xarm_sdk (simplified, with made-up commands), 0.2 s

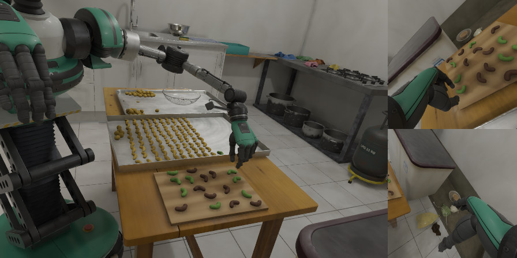R 488 -167 337, 0 0 -100, 100 0 0, 96, tips 15 -12 123, 21 106 124, 4 106 125, -13 107 122, -28 104 102. L 584 392 51, -1 1 -100, -87 49 1, 11, tips 15 -29 124, 15 -66 126, 6 -44 74, -9 -41 66, -22 -39 60. Base. Camera 903 -307 490, -54 74 -41, 76 63 13
right.set_servo_cartesian([487.9, -167.4, 337.1, 179.9, 0.0, 90.0])
right.set_gripper_position(850)
right.move_thumb(14.9, -12.0, 123.1)
right.move_index(21.1, 105.6, 124.2)
right.move_middle(3.9, 106.3, 125.3)
right.move_ring(-12.6, 106.7, 121.6)
right.move_little(-28.1, 104.4, 102.2)
left.set_servo_cartesian([583.5, 391.8, 50.9, 179.2, 0.5, -119.4])
left.set_gripper_position(99)
left.move_thumb(14.9, -28.5, 124.1)
left.move_index(14.8, -65.9, 125.6)
left.move_middle(6.5, -43.5, 74.2)
left.move_ring(-9.4, -40.5, 65.6)
left.move_little(-21.7, -38.7, 59.8)
base.move(0.0, 0.0, 0.0)

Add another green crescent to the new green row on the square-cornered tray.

left.set_servo_cartesian([582.0, 387.1, 44.5, 179.2, 0.5, -119.3])
left.set_gripper_position(101)
left.move_thumb(14.9, -28.1, 124.0)
left.move_index(14.5, -65.7, 125.5)
left.move_middle(6.4, -43.7, 73.8)
left.move_ring(-9.4, -40.6, 65.7)
left.move_little(-21.5, -38.7, 59.9)
base.move(0.0, 0.2, 0.0)
